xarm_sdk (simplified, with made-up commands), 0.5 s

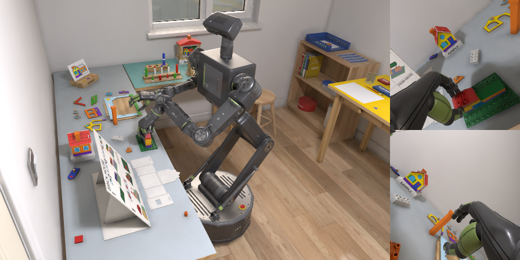R 378 -382 110, 64 -30 -71, 73 -6 68, 55, tips 15 12 124, 24 81 125, 6 81 125, -10 40 66, -22 39 60. L 431 -118 86, -4 0 -100, -98 21 4, 26, tips 15 -23 124, 24 -64 126, 7 -65 125, -10 -43 56, -22 -41 51. Base. Camera 1033 1226 1109, -47 -68 -56, -84 54 3
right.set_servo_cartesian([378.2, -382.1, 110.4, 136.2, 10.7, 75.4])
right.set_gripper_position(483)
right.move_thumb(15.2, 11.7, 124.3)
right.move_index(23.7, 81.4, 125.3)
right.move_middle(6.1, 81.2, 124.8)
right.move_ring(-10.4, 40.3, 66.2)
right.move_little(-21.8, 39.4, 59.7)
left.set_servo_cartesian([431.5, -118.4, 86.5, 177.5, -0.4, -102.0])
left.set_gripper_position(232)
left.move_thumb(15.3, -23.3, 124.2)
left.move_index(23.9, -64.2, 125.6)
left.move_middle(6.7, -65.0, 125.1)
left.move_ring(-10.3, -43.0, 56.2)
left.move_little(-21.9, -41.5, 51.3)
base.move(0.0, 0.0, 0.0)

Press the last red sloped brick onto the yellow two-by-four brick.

right.set_servo_cartesian([377.8, -382.0, 110.5, 136.2, 10.6, 75.4])
right.set_gripper_position(488)
right.move_thumb(15.3, 11.8, 124.3)
right.move_index(23.6, 81.5, 125.3)
right.move_ring(-10.5, 40.3, 65.4)
right.move_little(-21.5, 39.4, 59.7)
left.set_servo_cartesian([430.6, -118.2, 78.7, 177.5, -2.9, -102.1])
left.set_gripper_position(93)
left.move_thumb(19.7, -59.7, 110.6)
left.move_index(20.9, -45.1, 118.6)
left.move_middle(5.6, -49.7, 118.8)
left.move_ring(-10.7, -42.6, 55.6)
left.move_little(-21.4, -41.0, 51.8)
